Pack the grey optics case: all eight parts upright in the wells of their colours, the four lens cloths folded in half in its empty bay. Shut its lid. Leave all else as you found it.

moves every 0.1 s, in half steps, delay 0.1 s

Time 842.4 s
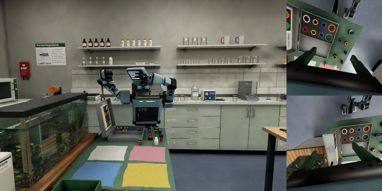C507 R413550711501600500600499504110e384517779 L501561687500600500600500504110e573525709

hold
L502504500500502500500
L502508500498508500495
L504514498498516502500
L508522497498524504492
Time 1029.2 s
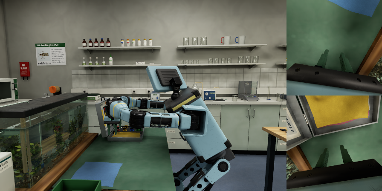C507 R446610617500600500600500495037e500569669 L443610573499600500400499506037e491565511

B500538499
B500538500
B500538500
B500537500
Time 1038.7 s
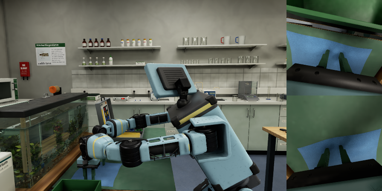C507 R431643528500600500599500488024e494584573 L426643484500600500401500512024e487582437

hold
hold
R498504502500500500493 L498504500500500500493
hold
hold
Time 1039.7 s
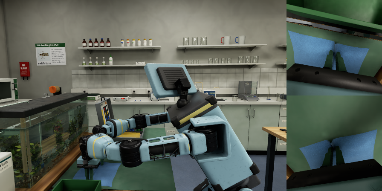C507 R431643528500600500599500489011e494584573 L426643484500600500401500511006e487582437

R498504502500500500495 L498504500500500500495
R498504502500500500495
R498504502500500500495
hold
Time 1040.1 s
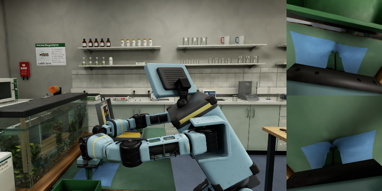C507 R431643528500600500599500489002e494584573 L426643484500600500401500511001e487582437

hold
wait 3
R500498502 L498498498
R500492502 L498492498
R498478502 L500478498
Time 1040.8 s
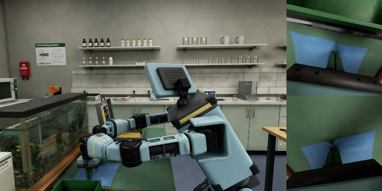C507 R431643528500600500599500489002e494584574 L426643484500600500401500511001e487581437

R500466500e496476502 L502466500
R502458500 L500458500
R500454502 L500454498
R500452502 L500452500
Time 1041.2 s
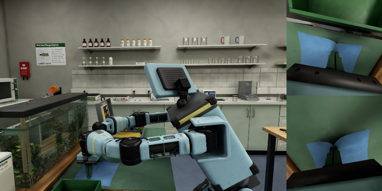C507 R431635528500600500599500489002e493579575 L426635484500600500401500511001e486577436

R500452502 L502452500
R502450502 L504450500
R502448504500496500500 L506450501500498500500e500470496
R502448504 L510448501500496500500e499468494
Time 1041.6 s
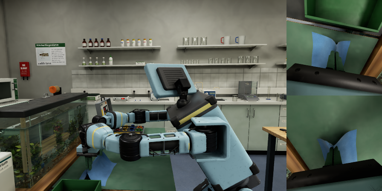C507 R431624528500600500599500489002e493574576 L426624484500600500401500511001e486572435

R504448506500494500500 L512446503500494500500
R504448506502492500500 L514446505500492498500
R505450508502492500500 L519450506500490498500
R504456506502484500500 L527456512500484500500
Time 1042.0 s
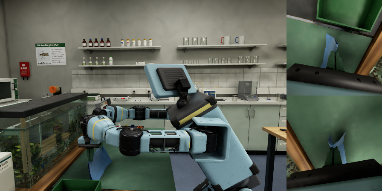C507 R432612529500600500600500494002e493568576 L429612485500600500400500506001e487566434

R502462506500476500500e500472500 L535462515500478500500
R504474504500472500500 L544474518500472498500
R502482504502470500500 L548484520500468498500
R502492504502468500500 L548490522500468500500
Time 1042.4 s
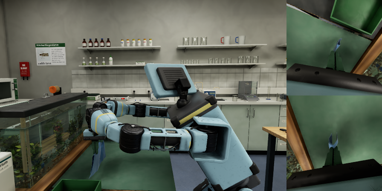C507 R433605531500600500599500512002e493564577 L437605488500600500401500487001e488564431

R502492502500466502500 L546490522500468500500
R502492504500468502500 L546492522500468498500e503492492
R500490504502468500500 L548492522500468498500e502490496
R500492504502468500500 L548492520500468500500e502490496
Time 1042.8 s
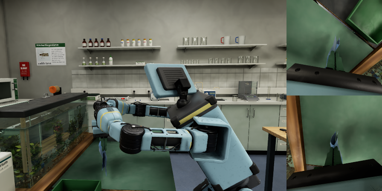C507 R433603532499600501593500536002e493563578 L448603493500600500407500464001e488562429

R502492502502468502500 L546492522500468500500
R502494504502468502500 L546494522500468498500
R500492504500468500500 L546492522502468498500
R500492500500468500500 L544492522502466500500
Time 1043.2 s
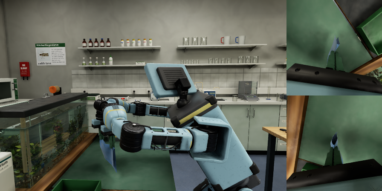C507 R433602532498600502581500558002e493562579 L458602498500600500418500442001e488561429

R502494496502468502500 L540494521500466500500
R501494492502468502500 L534494523500468498500
R501496488500468502500 L530496524500468498500
R501498484500468502500 L526496524500468500500
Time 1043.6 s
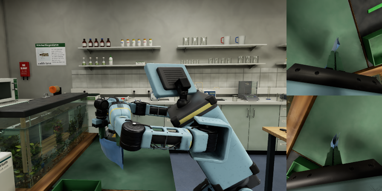C507 R434600531497600503565500576002e493562578 L466600503500600500436500423001e488560431

R500498482500468502500 L524498524500468500500
R500498480500466502500 L522498524500468500500
R500498480500466502500e499490490 L520498524500468500500e497488514
R500498480500468502500 L520498524500468500500
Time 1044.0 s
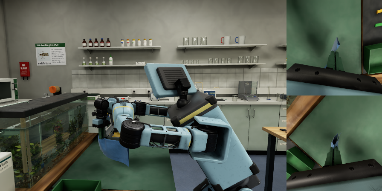C507 R434600527495600502543501590002e493561575 L472600508500600500456500410001e488558435

R500498480500468502500 L520498522500468498500
R500498480500470502500 L520498522502468500500
R500498480502470502500 L518500523502470500500
R500498482502474502500 L516498519500474500500
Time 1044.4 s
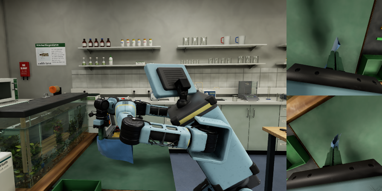C507 R434599523494600501521500598002e493560572 L476599514500600500479500402001e487557439

R501500486500480502500 L513498515500480500500
R499500490500486500500 L509500511500486500500
R499500494500490500500 L507500507500492498500
L504500502500496498500
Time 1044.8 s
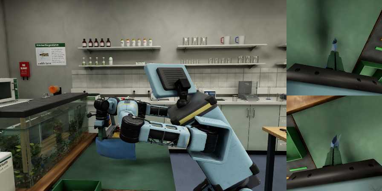C507 R434599520494600501507500600002e494560570 L478599517500600500493500400001e487557441

L502500500
hold
hold
hold
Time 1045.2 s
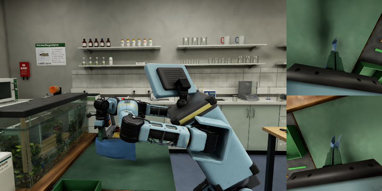C507 R434599520493600500505500600002e494560570 L478599517500600500494500400001e487557441

hold
B500498500
B500495500
B500491500
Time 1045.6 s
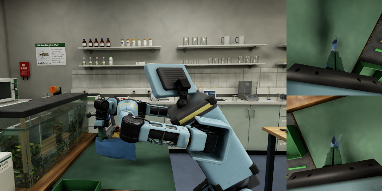C507 R434599520493600501506500600002e494560571 L478599517500600500494500400001e487557442

B500489500
B500486500
B500484500
B500481500
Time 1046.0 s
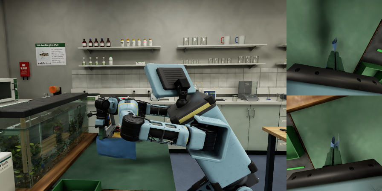C507 R434599525493600501506500600002e494560577 L479599522500600500494500400001e488557448

B500479500
B500476500
B500474499
B500472499
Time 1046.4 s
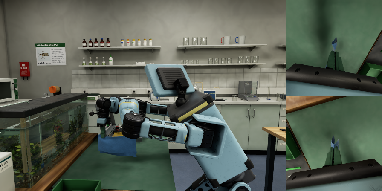C507 R435599535493600501506500600002e495560588 L479599532500600500494500400001e488557458

B499470500
B499468500
B500466500
B500465500
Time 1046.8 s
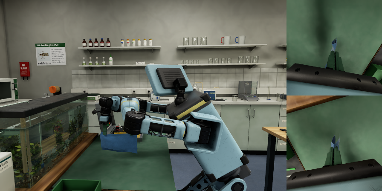C507 R436599549493600500506500600002e496560602 L481599546500600500494500400001e489557472

B500464500
B500463499
B500462499
B500462500
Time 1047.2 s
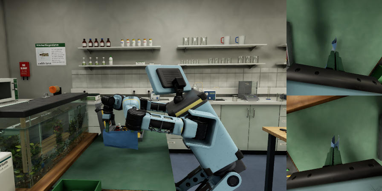C507 R437599565493600501506500600002e497560618 L481599562500600500494500400001e490557489

B500461500
B500461500
B499461500
B499461500
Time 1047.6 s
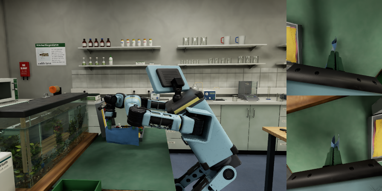C507 R438599582493600500506500600002e498560635 L482599579500600500494500400001e491557506

B500461499
B500461499
B500462500
B500464500
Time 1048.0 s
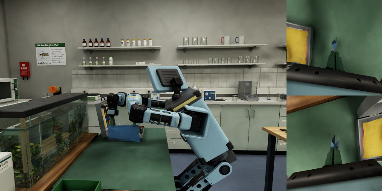C507 R439599600493600500506500600002e499560652 L484599597500600500494500400001e492557523

B500465500
B500467500
B500468500
B500470499
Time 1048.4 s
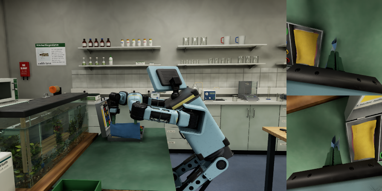C507 R440599615493600500506500600002e500560667 L485599612500600500494500400001e493557538

B499472499
B499473500
B500476500
B500478500
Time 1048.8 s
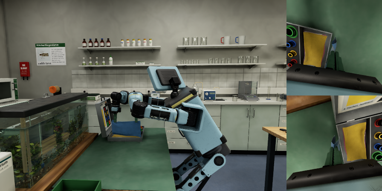C507 R441599627493600500506500600002e501560679 L486599624500600500494500400001e494557550

B500481500
B500483500
B500486500
B500489500
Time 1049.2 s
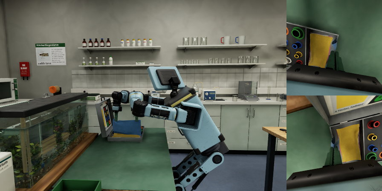C507 R442599636493600500506500600002e502560687 L486599633500600500494500400001e494557557

B500492500
B500494500
hold
hold
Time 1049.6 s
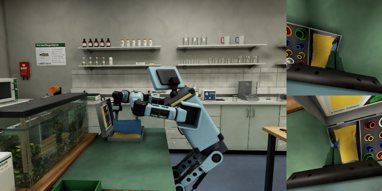C507 R442599639493600500506500600002e502560689 L486599636500600500494500400001e495557560

hold
hold
hold
R500500500 L500500500
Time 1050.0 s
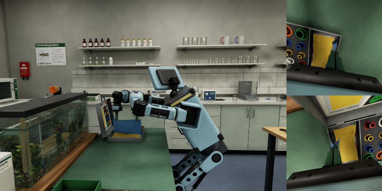C507 R442599639493600501506500600002e502560689 L486599636500600500494500400001e495557560

R500500500 L500500500
hold
hold
hold
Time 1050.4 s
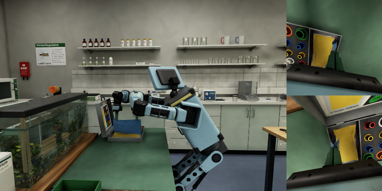C507 R442599639493600500506500600002e502560690 L486599636500600500493500400001e495557560

hold
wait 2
R496504498 L498504498
R494508495 L494508495
R487514491 L487516489
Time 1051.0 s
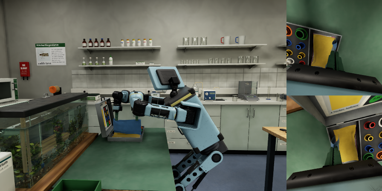C507 R442600639493600500506500600002e502561688 L486600636500600500493500400001e494557560

R483520489 L483522487
R485528489 L485528491
R490532495 L490532497
R494534504 L494534504
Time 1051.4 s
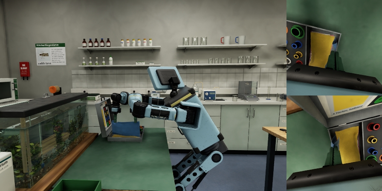C507 R439605636493600501506500600002e502563684 L483605633500600500493500400001e494561558

R497532512498498500500 L499532512
R502528520496498500500 L502528520498498500500
R502524526494500501500 L502526524496498500500
R500522528494502501500 L502524526496500500500
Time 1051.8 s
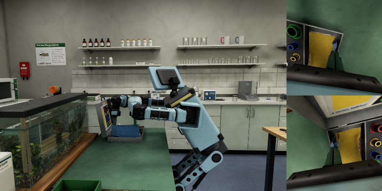C507 R439611640493600499506502600002e501568691 L482612636500600499494499400001e493564562

R502522526494500501500 L502524528
R502522526494500501500 L502524528498500500500
R502522526494500501500 L502524526496500500500
R502522526496500500500 L502524526496500500500
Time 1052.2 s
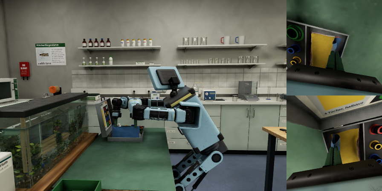C507 R439616646493600494506506600002e501572700 L483617642500600497494497400001e493566569

R500522526496500500500 L502524526496500500500
R500522526494500501500e505510536 L502524526496500500500e503502534
R502522528494500501500 L502524528496500500500
R502520528494500501500 L502524528
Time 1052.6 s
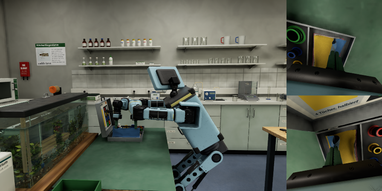C507 R439621651493599491506510599002e502575707 L483622648500600493494493400001e494568576

R502522526494500501500 L502526526496500500500
R500522526494500501500 L502524526
R500522528494500501500 L504522528496500500500
R502522528494500501500 L502524528496500500500
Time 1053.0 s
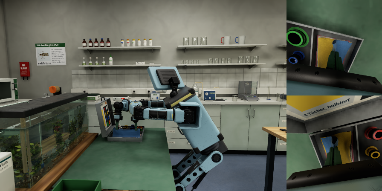C507 R440626657492599486506514599002e504579714 L484628654500600491494491401001e495571584

R502520526494500501500 L502524526496500500500
R500520526494500501500 L502524526496500500500
R500522526494500501500 L504522528
R500518526 L504518526498500500500
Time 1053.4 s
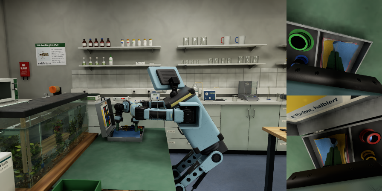C507 R440631663492598482506519598002e506582720 L484633660500599487494487401001e497573592

R502514524496500500500 L502514522
R501508516 L501510516
R499502512 L501506512
R498500504
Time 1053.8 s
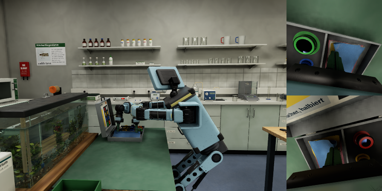C507 R440633668492598479506521598002e508584724 L484636664499599487494487401001e498575596

hold
hold
R500500500500500500510 L502500500502500500510
R500502500500500500512 L502500500506500499512
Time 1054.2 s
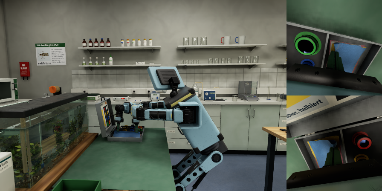C507 R440633668492598480506521598003e508584724 L484636665499599487494487401001e498575596

R500502500 L500500500
R500500502
R500492504 L501492506
R501482506500500500504 L501482508500500500504
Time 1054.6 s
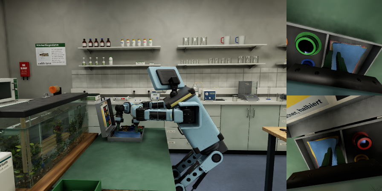C507 R440633668492598480506521598014e508584724 L484636665499599489494489401013e498575595

R501474508 L501474508
R503468510502500502503 L501470506502500500503
R506460499506504503500 L503460492506504503500e492472477
R509454487509510507504 L508452473509508507504e484466451
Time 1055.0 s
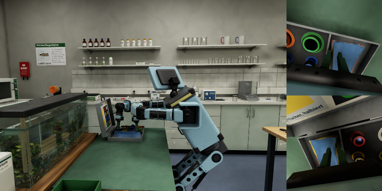C507 R441627670491598481506520598021e508580725 L485630666499600491493491401020e498571594

R514442479513516509500e496462498 L510444457511514511500e480466431
R516438481513520507500e496456494 L512440451513518509500e481468421
R517436487510524503500 L513446445510522505500
R518446494508528497500 L515462443504526502500
